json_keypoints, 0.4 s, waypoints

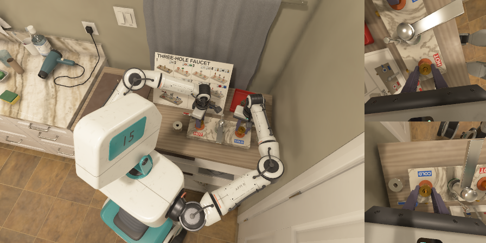R 571 -217 78, 0 0 -100, -18 98 0, 38. L 490 -11 76, 0 0 -100, -99 -14 0, 38. Base. Camera -54 -275 1115, 41 29 -86, 56 -83 -1
{"right": {"points": [570.5, -216.4, 197.7, 575.9, -245.3, 77.7, 565.6, -188.0, 77.6]}, "left": {"points": [489.3, -11.0, 196.1, 460.7, -14.9, 76.1, 518.4, -6.9, 76.2]}, "base": [0.0, 0.0, 0.000]}

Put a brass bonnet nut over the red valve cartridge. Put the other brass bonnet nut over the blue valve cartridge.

{"right": {"points": [569.9, -216.4, 193.5, 556.7, -236.2, 73.5, 584.3, -196.5, 73.6]}, "left": {"points": [489.3, -10.8, 194.1, 470.3, 3.8, 74.0, 508.7, -25.6, 74.2]}, "base": [0.0, 0.1, 0.000]}
